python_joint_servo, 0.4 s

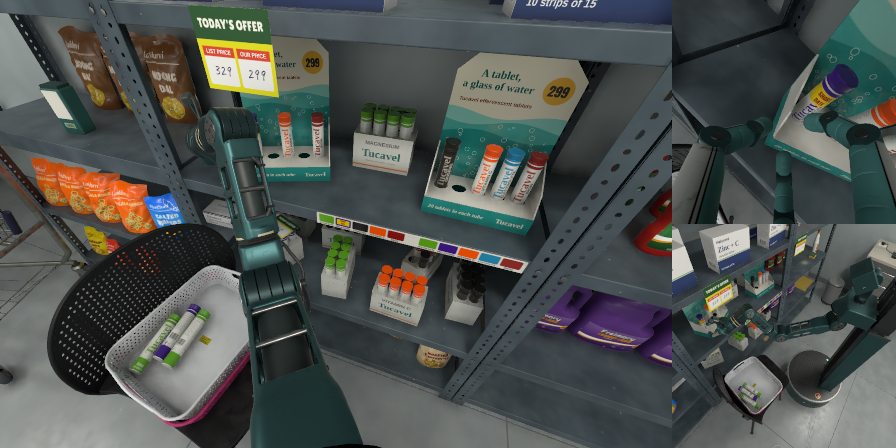R joints -29 63 80 24 -83 99, 694 349 512, 80 14 -59, 18 -98 0, 40, tips 0 -23 154, 28 16 153, -26 15 152. Torso joints 310. Base. Head 9 43. Camera 112 13 851, 73 12 -68, 16 -99 0
arm.servo_j([-0.508, 1.097, 1.395, 0.421, -1.446, 1.725])
arm.gripper.move(0.040)
arm.move_thumb(0.000, -0.023, 0.154)
arm.move_index(0.028, 0.016, 0.153)
arm.move_middle(-0.026, 0.015, 0.152)
torso.move(0.310)
base.move(0.000, 0.000, 0.000)
head.move(0.161, 0.742)

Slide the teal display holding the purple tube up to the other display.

arm.servo_j([-0.508, 1.098, 1.392, 0.422, -1.444, 1.724])
arm.gripper.move(0.038)
arm.move_thumb(0.000, -0.016, 0.153)
arm.move_middle(-0.028, 0.016, 0.152)
